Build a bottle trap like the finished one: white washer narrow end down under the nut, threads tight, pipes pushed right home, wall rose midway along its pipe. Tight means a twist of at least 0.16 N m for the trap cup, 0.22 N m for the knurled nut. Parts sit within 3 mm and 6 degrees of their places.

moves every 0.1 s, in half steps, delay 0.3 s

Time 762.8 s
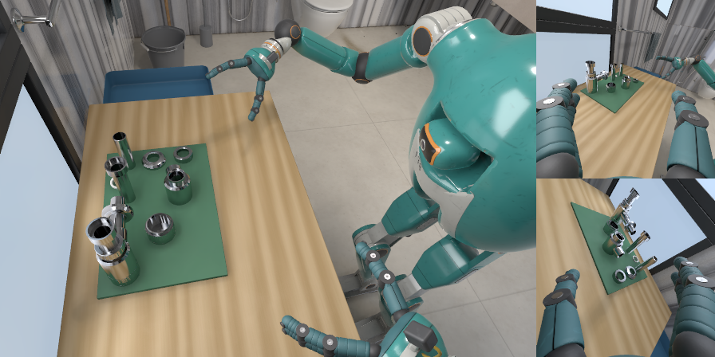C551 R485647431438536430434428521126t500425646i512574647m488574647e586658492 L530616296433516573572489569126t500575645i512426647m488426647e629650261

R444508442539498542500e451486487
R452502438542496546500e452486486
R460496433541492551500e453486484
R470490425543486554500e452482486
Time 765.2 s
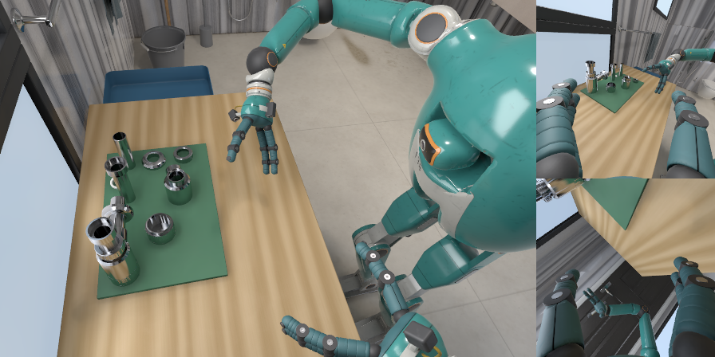C551 R504653383497561421548570552126t500425646i512574647m488574647e545610493 L530616296433516573572489569126t500575645i512426647m488426647e629651261

R467512557549470546500
R463504560547474542500
R462496559543478537500
R460490555542480534500e497470498
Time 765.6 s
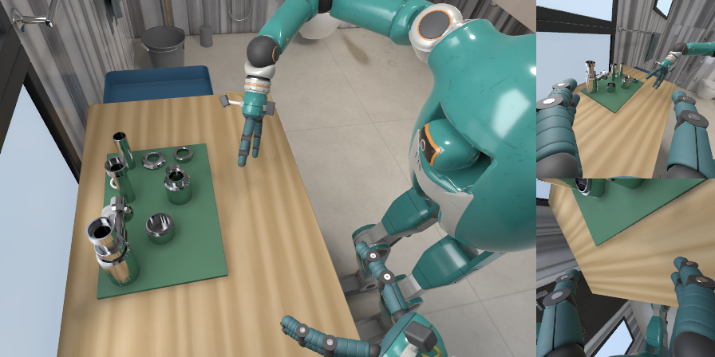C551 R498659396486583447504554584126t500425646i512574647m488574647e543603492 L530616296433516573572489569126t500575645i512426647m488426647e629651261

R462486551539482532500e496470495
R464482548535486527500e500476500 L500500500
R466480545530490524500e502482501
R470480538527492520500e500484500
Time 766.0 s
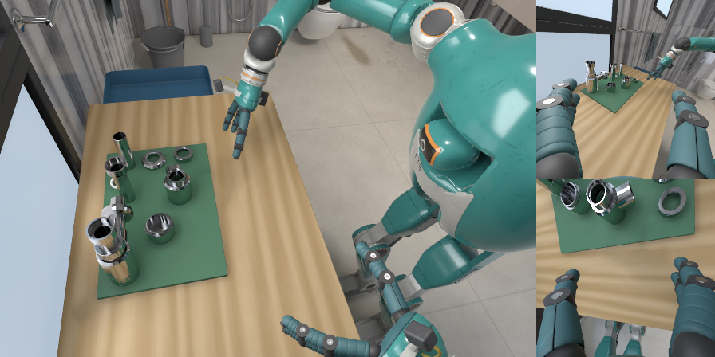C551 R490657407471590468481527594126t500425646i512574647m488574647e543599492 L530616296433516573572489569126t500575645i512426647m488426647e629651261

R475480531524494518500
R478482526519494515500
R484484521514496511500
R490488515512498508500
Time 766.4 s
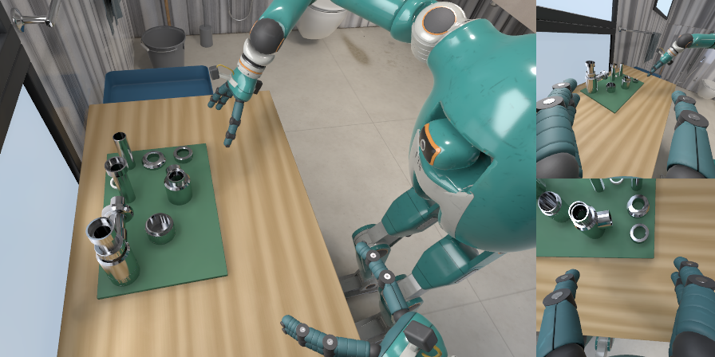C551 R482653418456589487470499595126t500425646i512574647m488574647e543593491 L530616296433516573572488569126t500575645i512426647m488426647e629651261

R495492508
R496498502502500501500
hold
hold
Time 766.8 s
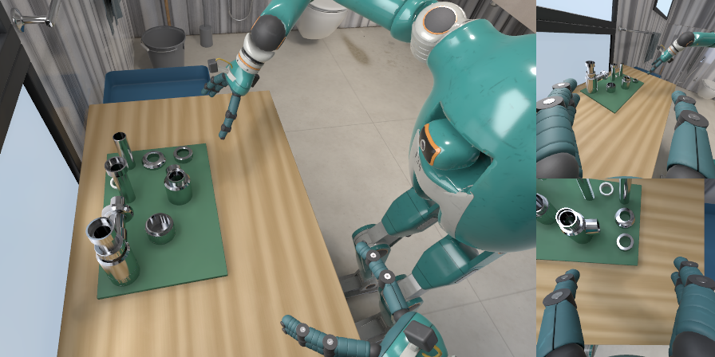C551 R480650422451587493468490594126t500425646i512574647m488574647e543592492 L530616296433516573572489569126t500575645i512426647m488426647e629651261

hold
Rt500506500i500494500m500494500 L492508505498498499500t500494500i500506500m500506500
Rt500512500i500488500m500488500 L483516511497496498500t500488500i500512500m500512500
Rt500511500i500489500m500489500 L471532522493494496500t500489500i500512500m500512500
Rt500509499i500490499m500490499 L462548533490490493500t500491500i500511500m500511500
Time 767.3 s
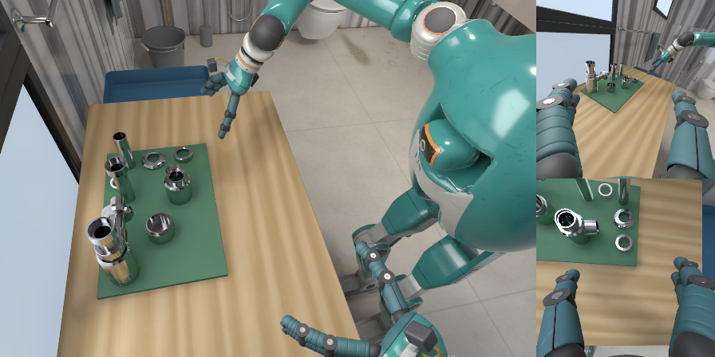C551 R479650422451587493468489594126t500425646i512573647m488573647e543592491 L530616296433516572572489569126t500575646i512426647m488426647e629651261

Rt500507500i500489500m500489500 L458568549485486490500t500493500i500511500m500511500
Rt500506500i500489500m500489500 L462582566482484488500t500494500i500511500m500511500
Rt500506500i500495500m500495500 L476590577480482487500t500494500i500511500m500511500e493520522
Rt500507500i500496500m500496500 L494588579480482487500t500493500i500504500m500504500e496530531
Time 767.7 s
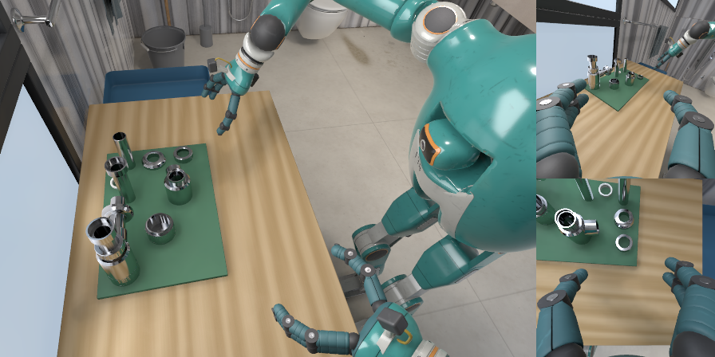C551 R479650422451587493468489594102t500439646i512558647m488558647e543592491 L523625302430524567567490574102t500561646i512442647m488442647e626652262

Rt500507500i500496500m500496500 L510576573483484489500t500493500i500504500m500504500e501534534
Rt500500501 L519562562485488490500t500499500i500501500m500501500e504534534
Rt500513500i500486499m500486499 L519546548487492494500t500494500i500509499m500509499e505528529
Rt500502500i500499500m500499500 L516532534492494497500t500499500i500501500m500501500
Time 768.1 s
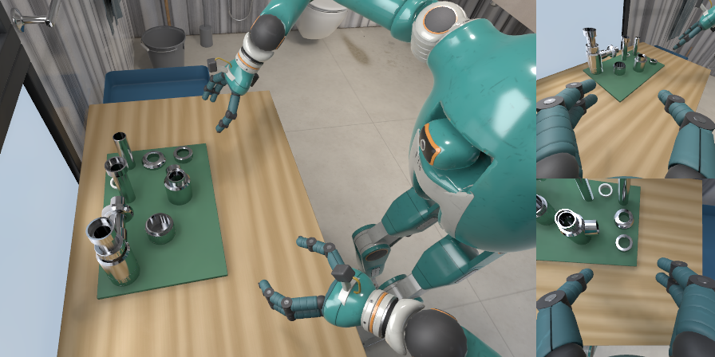C551 R479650422451587493468489594086t500447646i512550647m488550647e543592491 L519644319425539553556495582084t500553646i512452647m488452647e626658268

Rt500500499i500501500m500501500 L512522522495496497500t500496500i500503500m500503500
Rt500497499i500505500m500505500 L508512513t500498499i500497500m500497500
L504504505498498499500
hold
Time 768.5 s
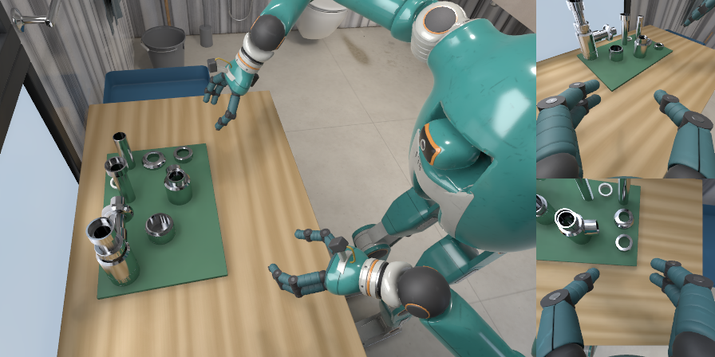C551 R479650422451587493468489594073t500454646i512543647m488543647e543592491 L523654328424546546551500586076t500549646i512456647m488456647e627663274

hold
hold
hold
B500499502
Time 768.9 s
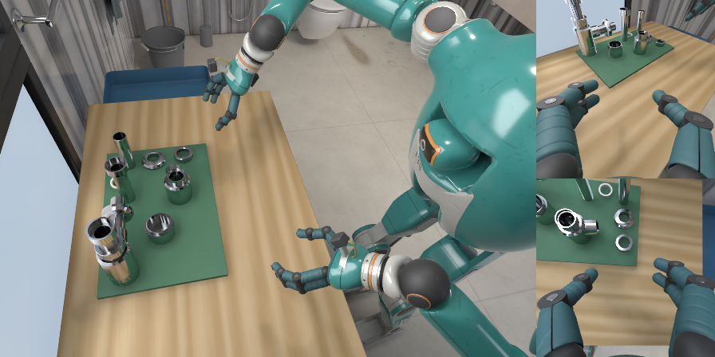C551 R479650422451587493468489594078t500452645i512547646m488547646e543592491 L524655329424547544550500587075t500547645i512454646m488454646e627663274

B500496507
B499491515
B498485523
B498480530
B498477537
R499500502 B498473543
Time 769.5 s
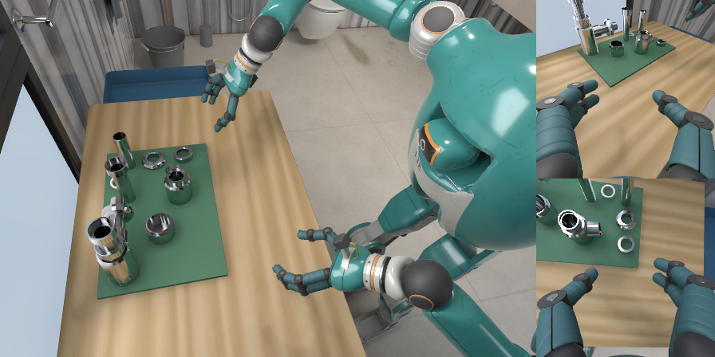C551 R478650419451587492466489593078t500452645i512547646m488547646e538592491 L525655328422547542547500588075t500547645i512454646m488454646e631663278

B498470549
B498468553
B498465556
B498464557
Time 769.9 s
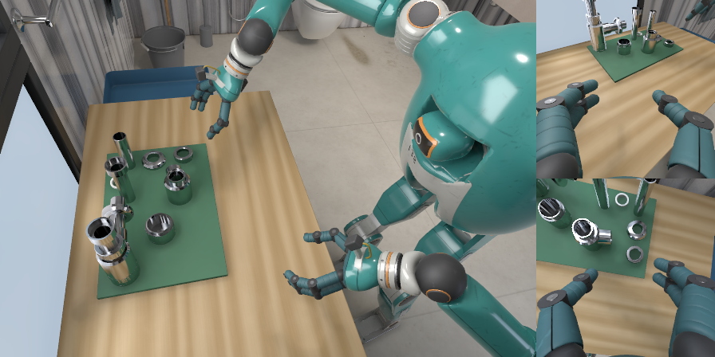C551 R473650412452587487456489589078t500452645i512547646m488547646e527592490 L529655326419547534538500592075t500547645i512454646m488454646e638663286

B498463559
B498463560
B498464559
B498465557
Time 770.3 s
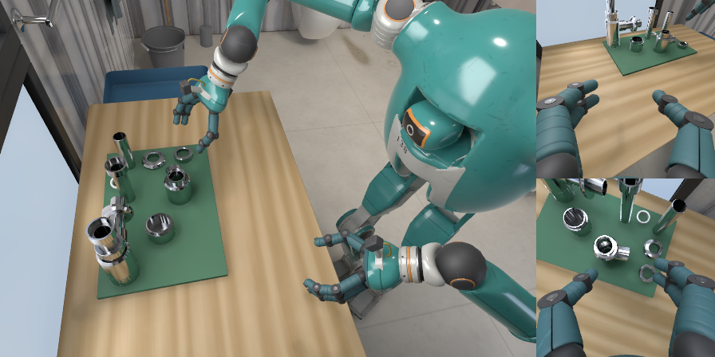C551 R466650399455587479442489581078t500452645i512547646m488547646e507592484 L536655324414547520522500597075t500547645i512454646m488454646e651663302

B499467554
B499469549
B498472544
B498476539
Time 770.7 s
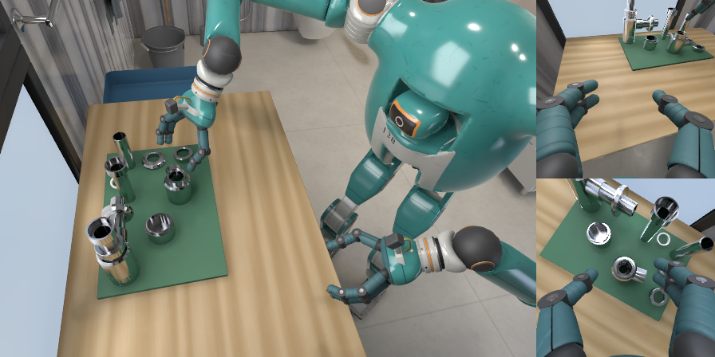C551 R462650384459587471428489569078t500452645i512547646m488547646e486592475 L544655322412547504505500600075t500547645i512454646m488454646e661663321

L500500500 B498481532
B499485525
B499489517
B499494510
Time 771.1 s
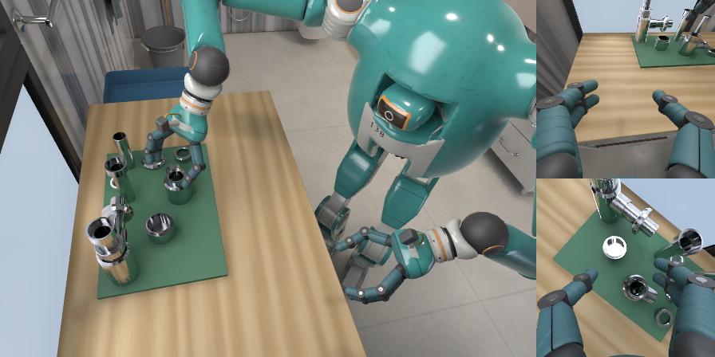C551 R460650372464587466420490558078t500452645i512547646m488547646e471592465 L550655322412547492491500600075t500547645i512454646m488454646e666663337

hold
L503500499
hold
hold
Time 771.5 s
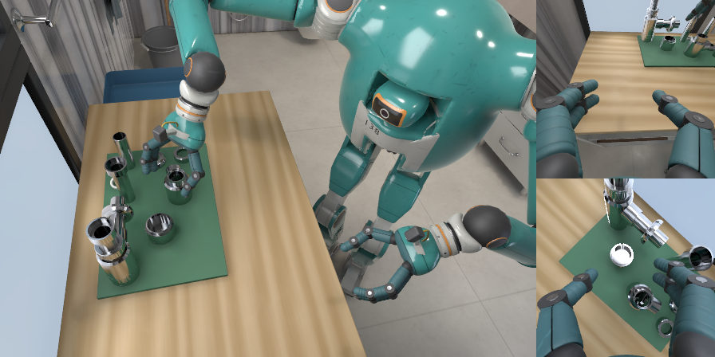C551 R460650367466587464416490554078t500452645i512547646m488547646e466592461 L552655322413547487485500599075t500547645i512454646m488454646e667663344

hold
hold
hold
R498508496501502498500
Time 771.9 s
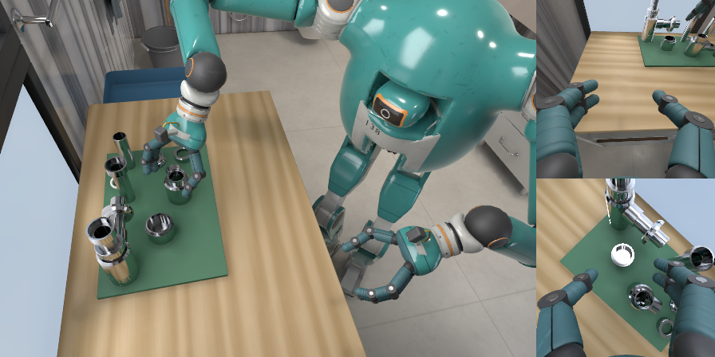C551 R460650366466587464416489554078t500452645i512547646m488547646e466592461 L553655322413547487485500599075t500547645i512454646m488454646e667663344

R495518492501506496500
R493536488501510491500
R488550482503514488500
R487558480504516486500
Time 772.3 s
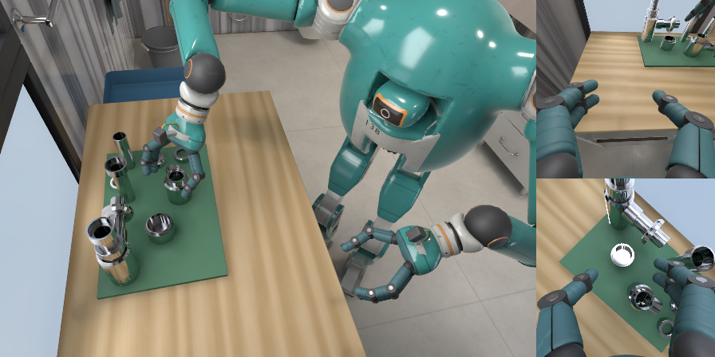C551 R460651366466587464417490555078t500452645i512547646m488547646e466593460 L553655322413547487485500599075t500547645i512454646m488454646e667663344

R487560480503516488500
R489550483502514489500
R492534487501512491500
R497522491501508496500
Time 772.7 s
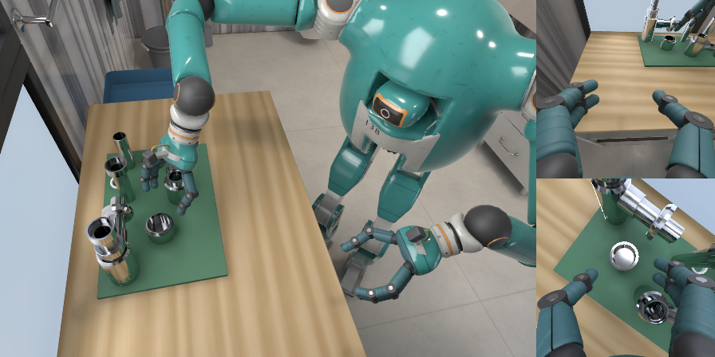C551 R458662362471591470423496563078t500452645i512547646m488547646e466599454 L553655322413547487485500599075t500547645i512454646m488454646e667663344

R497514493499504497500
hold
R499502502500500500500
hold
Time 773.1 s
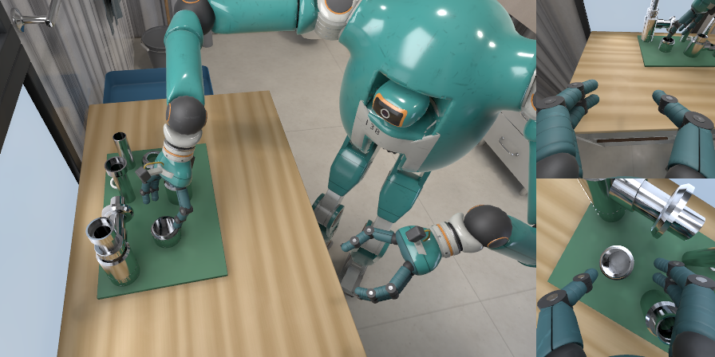C551 R456669360474593473427500569078t500452645i512547646m488547646e466604449 L553655322413547487485500599075t500547645i512454646m488454646e667663344

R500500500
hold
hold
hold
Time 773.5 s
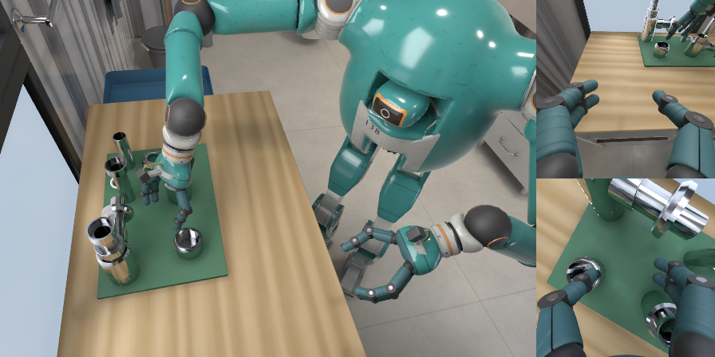C551 R456670360474593473428500569078t500452645i512547646m488547646e466604449 L553655322413547487485500599075t500547645i512454646m488454646e667663344

R503496499495498504500
R510492499490496508500
R529492495484492513500
R554496487478490519500
R569506483476490518500
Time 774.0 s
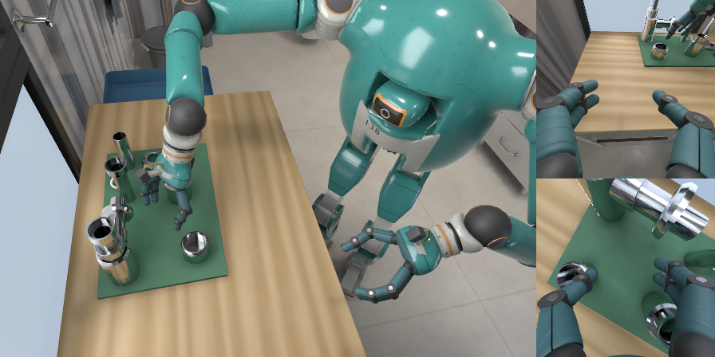C551 R456669359473592471427500569078t500452645i512547646m488547646e466604450 L553655322413547487485500599075t500547645i512454646m488454646e667663344

R570514481479490517500
R556520487480490516500
R536522492483492515500
R518518498488494511500
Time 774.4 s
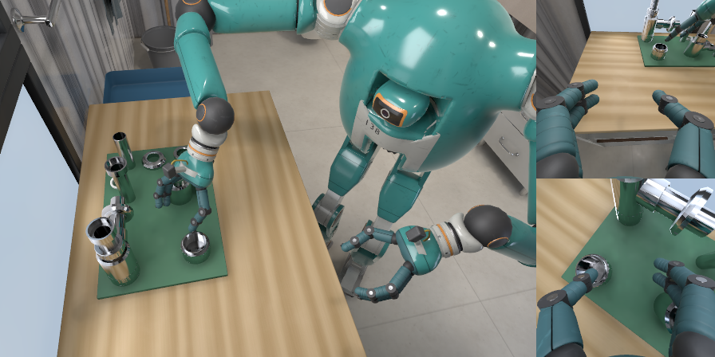C551 R466668357465583456423501564078t500452645i512547646m488547646e466606453 L553655322413547487485500599075t500547645i512454646m488454646e667663344

R507510500491496506500
hold
hold
R498500499
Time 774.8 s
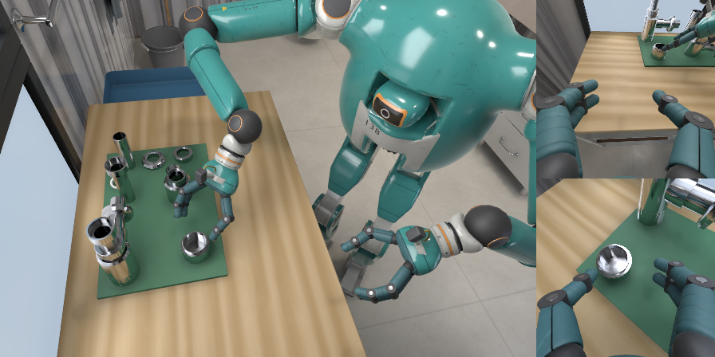C551 R475672354459572444419500559078t500452645i512547646m488547646e467614453 L553655322413547487485500599075t500547645i512454646m488454646e667663344

hold
hold
R510500495500498500500e498496492
R518498490500496500500
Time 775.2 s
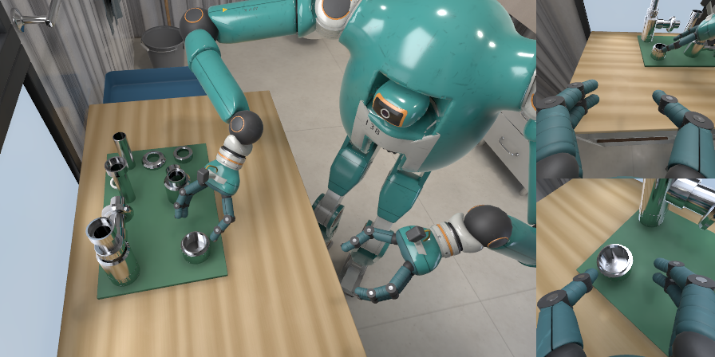C551 R475673354459571442419500558078t500452645i512547646m488547646e467614453 L553655322413547487485500599075t500547645i512454646m488454646e667663344

R518498490500494500500
R514500493
R509502497500498500500
hold
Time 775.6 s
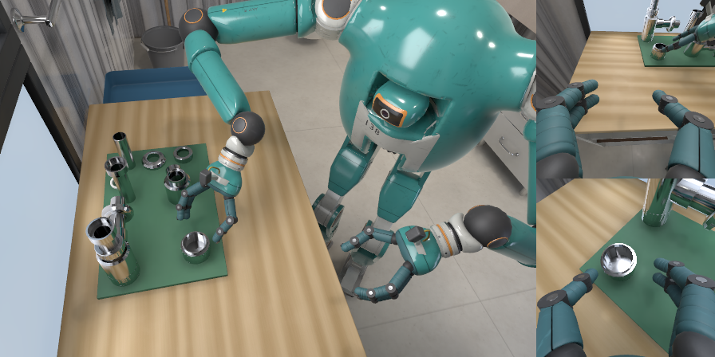C551 R477673353460571442418500557078t500452645i512547646m488547646e467614452 L553655322413547487485500599075t500547645i512454646m488454646e667664344

hold
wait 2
R495508492
R491518485
R486528477
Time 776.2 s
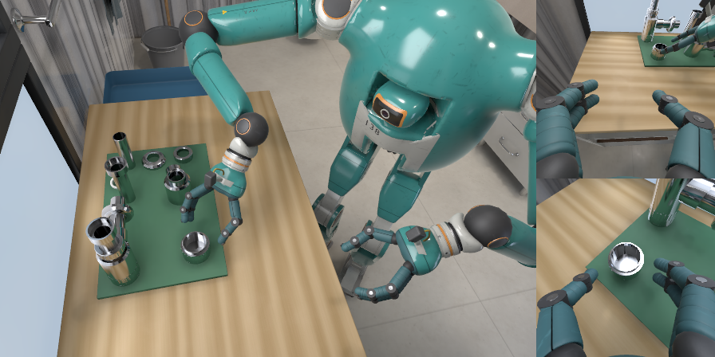C551 R479673352461571441417500555078t500452645i512547646m488547646e467615451 L553655322413547487485500599075t500547645i512454646m488454646e667664344

R481532474t500505498i500496498m500496498
R485528479t500506497i500495497m500495497
R490518486t500506495i500493494m500493494
Rt500505493i500495493m500495493
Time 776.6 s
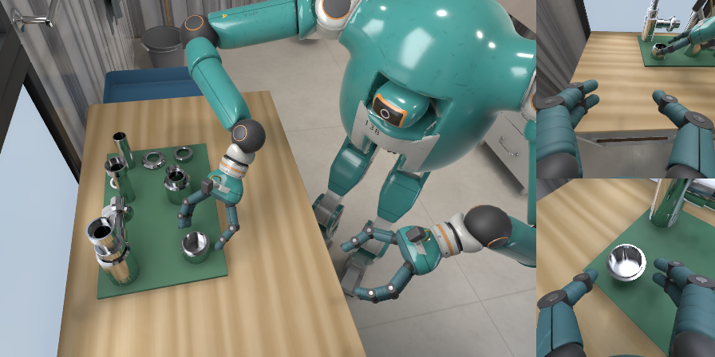C551 R477676349461571441417500555078t500452645i512547646m488547646e468617449 L553655322413547487485500599075t500547645i512454646m488454646e667664344

R498502499t500505493i500496493m500496493
Rt500504494i500496493m500496493
Ri500495493m500496493
Rt500498503i500500501m500495494
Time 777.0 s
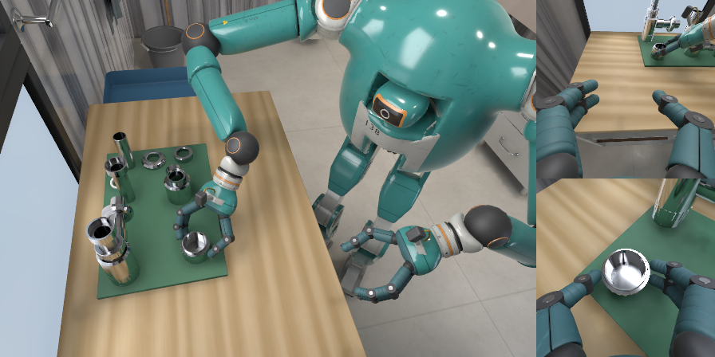C551 R475680346461571441417500555062t500460640i512538640m488538640e469620447 L553655322413547487485500599075t500547645i512454646m488454646e667664344

Rt500503504i500496500m500497500
Rt500517499i500488498m500491500
R500498500t500530491i500480493m500485498
R500490500t500531488i500478493m500481496
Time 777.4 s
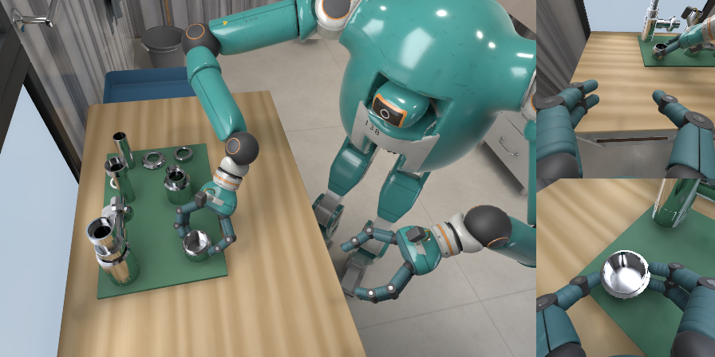C551 R475680346461571441417500555057t500461636i512536634m488534632e469620447 L553655322413547487485500599075t500547645i512454646m488454646e667664344

R504482501t500529487i500479490m500479491
R525482497500504500500t500528484i500478489
R553492496502510501500m500478490
R581500496502518501500i500478490
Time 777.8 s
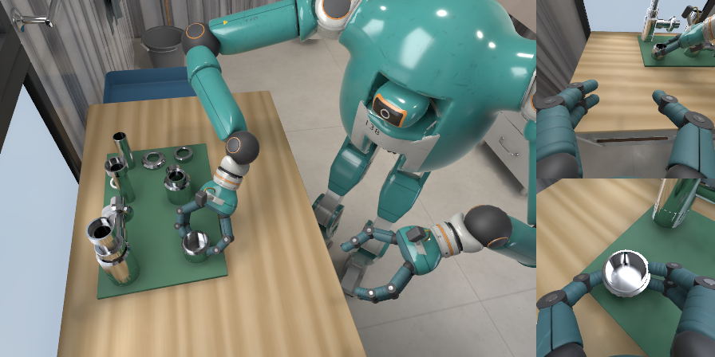C551 R475680346461571441417500555052t500465639i512534635m488534634e469619447 L553655322413547487485500599075t500547645i512454646m488454646e667664344

R601504494500522500500e534548426
R610508495500522500500
R609508494500520500500e551540411
R593512496500516500500e544516414
